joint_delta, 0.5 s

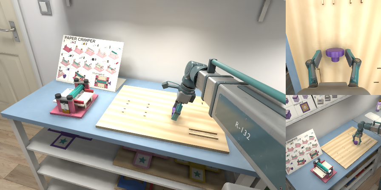R joints 75 82 62 62 13 -79 -77, 254 -559 46, 23 0 -97, 1 -100 0, 70. Torso joints 635. Base. Camera 279 109 529, 17 -84 -52, -97 -23 5

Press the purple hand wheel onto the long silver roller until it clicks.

R448508508508369462573500 B500500500
